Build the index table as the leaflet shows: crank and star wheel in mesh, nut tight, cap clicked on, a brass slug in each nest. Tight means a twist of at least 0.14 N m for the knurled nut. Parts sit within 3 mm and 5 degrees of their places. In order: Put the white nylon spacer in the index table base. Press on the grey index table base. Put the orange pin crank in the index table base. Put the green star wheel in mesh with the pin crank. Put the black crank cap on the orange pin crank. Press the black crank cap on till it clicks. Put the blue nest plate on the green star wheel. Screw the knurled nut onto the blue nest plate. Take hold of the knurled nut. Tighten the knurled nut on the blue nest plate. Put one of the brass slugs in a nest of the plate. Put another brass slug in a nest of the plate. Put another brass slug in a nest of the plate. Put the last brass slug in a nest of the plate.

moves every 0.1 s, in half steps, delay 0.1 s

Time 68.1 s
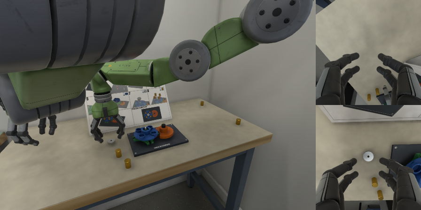C522 R450582375500600500594500535052t519466647i518534647m482534647r482466647e522510348 L399567352500600500514500599043t518530646i518470646m482470646r482530646e457513302

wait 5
R504516501t500507500i500494500m500494500r500506500
R504536501t500512500i500488500m500488500r500511500
R504540501t500513500i500487500m500487500r500512500
R503532500499500502500t500507500i500493500m500489500r500511500
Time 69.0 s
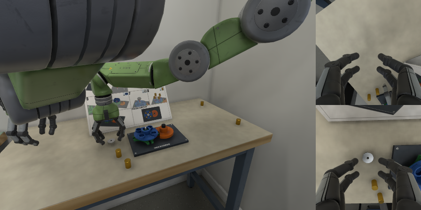C522 R450586375500600500594500535042t519472647i518529647m482530647r482470647e521510348 L399567352500600500514500599043t518530646i518470646m482470646r482530646e457513302

R504520498t500505500i500494500r500505500
R503508500t500507498i500491498m500493498r500507498
Rt500509497i500487496m500491497r500508497
R504500498t500511496i500484495m500489496r500511496
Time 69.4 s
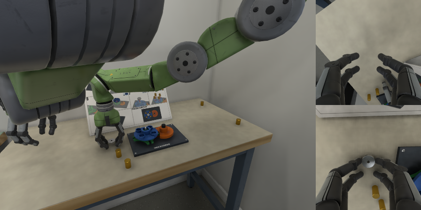C522 R450591375500600500594500535028t519479647i518523648m482519647r482480647e521511348 L399567352500600500514500599043t518530646i518470646m482470646r482530646e457513302

Rt500512496i500483494m500491496r500509497
Rt500513496i500482494m500493497r500507498
Ri500481493m500495498r500505498
Rt500512496i500483494m500498500r500502499
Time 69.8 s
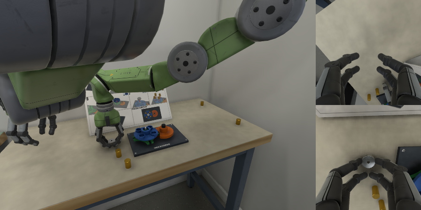C522 R450591375500600500594500535026t519480647i518522647m482508642r482491643e521511348 L399567352500600500514500599043t518530646i518470646m482470646r482530646e457513302

Rt500508497i500488496m500504502r500496501
Rt500507498i500490498m500507503r500493503
R503496500t499506499i500492498m500508503r500492503
R503486500t499505499i500493498m500506502r500494502
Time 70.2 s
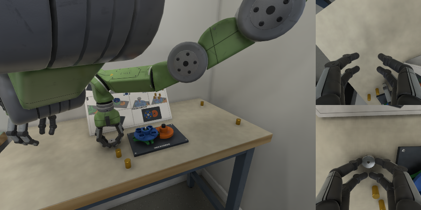C522 R450591375500600500594500535027t519480647i518522647m482509644r482489643e521511348 L399567352500600500514500599043t518530646i518470646m482470646r482530646e457513302

R506472499i500493498m500504501r500496501
R517452501t500504499m500503501r500497501
R536438500i500494499m500503501r500497501
R564440503i500494498m500502500r500498500
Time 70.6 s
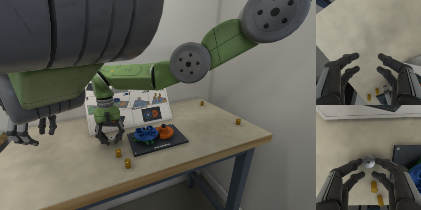C522 R451585375499600500594501535028t518479648i518523647m482515646r482483645e523512348 L399567353500600500514500599043t518530646i518470646m482470646r482530646e457513302

R592450504r500499500
R604460504
R604464504t500507497i500490497m500496499r500504499
R596470505t500510497i500486496m500492498r500508498
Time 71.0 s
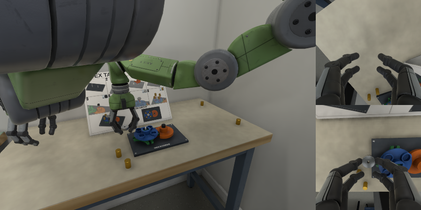C522 R468574376498600500594502535028t518479648i518523647m482517646r482482646e540516344 L399567352500600500514500599043t518530646i518470646m482470646r482530646e457513302

R583478505t500511496i499484495m500491497r500509497
R557494502i499483495
R533506501t500509497i499486496m500499499r500501499
R514508501t500507498i499489497m500503501r500497501
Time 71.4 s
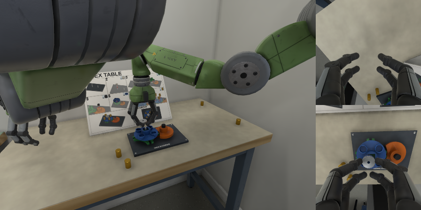C522 R485569376498600500594502535026t518480647i518522647m482509643r482490643e553518339 L399567352500600500514500599043t518530646i518470646m482470646r482530646e457513302

Rt500506498i499491498m500505502r500494502
Rt500505498i499492498m500506502r500494502
Rt500504499i499493498m500505502r500495502
Ri499492498m500503501
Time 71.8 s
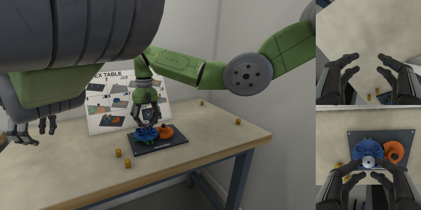C522 R487571377500600500594501535027t518480647i518523647m482513644r482486645e554518339 L399567353500600500514500599043t518530646i518470646m482470646r482530646e457513302

R504498498t500508497i499487496m500497499r500503499
Rt500510497i499485496m500494498r500507498
Ri499486496r500506498
Ri499487496m500497499r500503499
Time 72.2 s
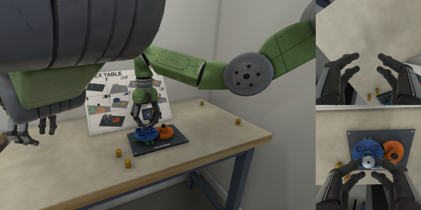C522 R487571377500600500594500535027t518480647i518522647m482513644r482486645e554518339 L399567352500600500514500599043t518530646i518470646m482470646r482530646e457513302

Rt500508497i499489496m500501500r500499500
Rt500506498i499492497m500504501r500495501
Rt500505499i498493498m500505502r500494502
Ri498493499
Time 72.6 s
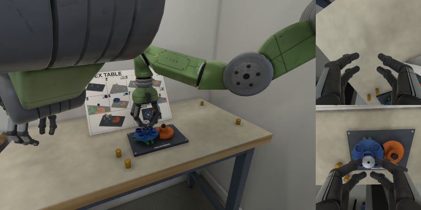C522 R487571377500600500594500535027t518480647i518523647m482512644r482486644e554518339 L399567353500600500514500599043t518530646i518470646m482470646r482530646e457513302

Rt500508498i498488497m500499500r500502500
Ri498486496m500496498r500505498
Rt501507498i498489497m500498499r500503499
Rt501506498i498491497m500501500r500499500
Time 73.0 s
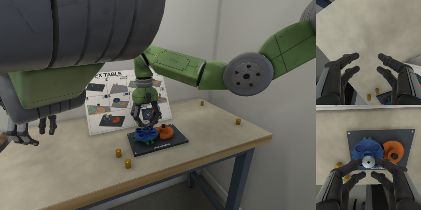C522 R487571377500600500594500535027t518480647i518522647m482512644r482487644e554518339 L399567352500600500514500599043t518530646i518470646m482470646r482530646e457513302

Rt500504499i498493498m500504502r500496502
R498502499i498494498m500505501r500495501
R496506499501500498500i499494498m500504501r500496501
R498506499t500504499i499494499
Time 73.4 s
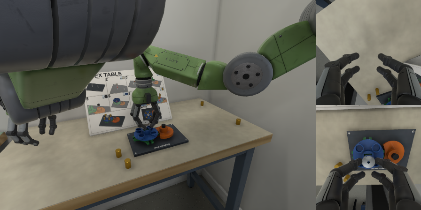C522 R487571377500600500594500535028t519479648i518523647m482516645r482483645e554518339 L399567352500600500514500599043t518530646i518470646m482470646r482530646e457513302

R500506500i499493498r500499500
R503508500t500506498i499490498m500498500r500502500
R503510500i499490498
R504512498i499491498
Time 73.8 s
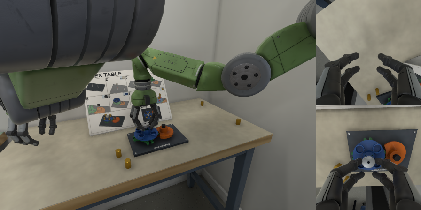C522 R486573377501600500594499535027t519479648i518523647m482516645r482483646e553518339 L399567353500600500514500599043t518530646i518470646m482470646r482530646e457513302

R503510500i499491497
R503506500i499492497
Rt500505498i499493498m500501500r500499500
Ri499494498m500502500r500498500
Rt500504499i499494499
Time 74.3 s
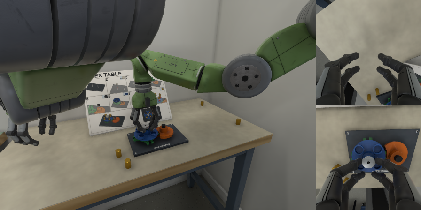C522 R486575377500600500594500535027t518479647i518522647m482515645r482484646e554519339 L399567352500600500514500599043t518530646i518470646m482470646r482530646e457513302

R501500498500504500500t500506499i499491498m500499500r500501500
R498500499500528500500t500507498i499490497m500497499r500503499
R494500498499558502500t500508498i499488497m500495499r500505499
R490500500499584502500i498488497
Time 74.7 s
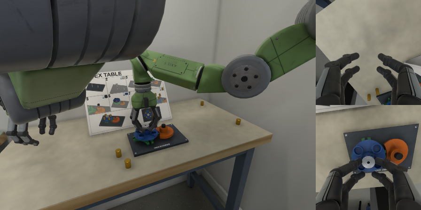C522 R486575377500600500598500521027t518480647i518522647m482515645r482484645e553519339 L399567352500600500514500599043t518530646i518470646m482470646r482530646e457513302

R489500501500600500500i498489497
R489500504500606500500t500507498i498490497m500501500r500499500
R489500507500608500500t500506498i498491497r500498500
R492500509500608500500t500505498i498492498m500503501r500497501
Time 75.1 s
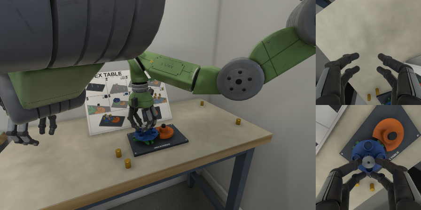C522 R483575377500600500586500449027t518480647i518522647m482512644r482487645e551521340 L399567352500600500514500599043t518530646i518470646m482470646r482530646e457513302

R494500511500608500500i498493498m500503501r500497501
R497500513500608500500t500504499i498493499m500503501r500497501
R499500514500608500500t500506498i498491498m500499500r500500499
R502500514502606501500t501509497i498487496m500496498r500504498
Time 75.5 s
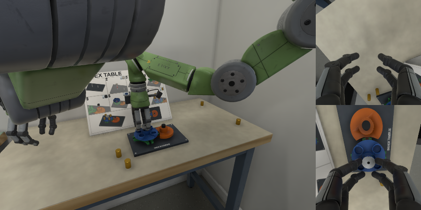C522 R481575380500600500522500402027t518479647i518522647m482515645r482484646e548523342 L399567352500600500514500599043t518530646i518470646m482470646r482530646e457513302

R504500514502608501500i498486496m500495498r500505498
R507498513499608502500i498485495m500495498r500505498
R511500512499606502500t500510497i498485495m500496499r500504499
R512500510500606500500i498486496m500498500r500502500
